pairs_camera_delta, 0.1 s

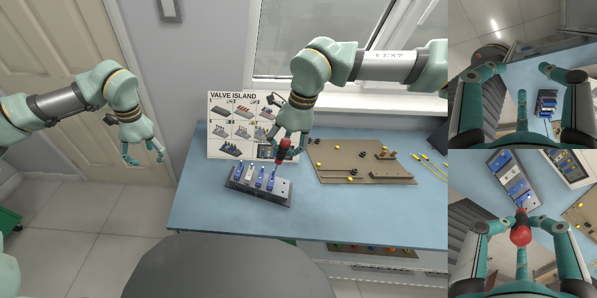R 180 -6 520, -1 68 73, 100 -5 7, 25, tips 0 -22 146, 17 9 145, -19 9 146. L -241 20 556, -1 70 72, -19 -71 68, 62, tips 0 39 147, 34 -19 146, -34 -20 146. Base. Head 5 46. Camera 1393, 0 -69 -72

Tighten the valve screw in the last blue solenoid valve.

R: position x=-2 y=+0 z=+0 rotation rx=-0.1 ry=-24.7 rz=-25.5 grip=-15 thumb thumb_x=-2 thumb_y=+21 thumb_z=-10 index index_x=-11 index_y=-9 index_z=-6 middle middle_x=+22 middle_y=-21 middle_z=-17 | L: position x=+0 y=+0 z=+0 grip=+1 thumb thumb_x=+0 thumb_y=+0 thumb_z=+0 index index_x=+0 index_y=+0 index_z=+0 middle middle_x=-1 middle_y=+0 middle_z=+0 | base forward=+0 left=+0 turn_left=+0.0
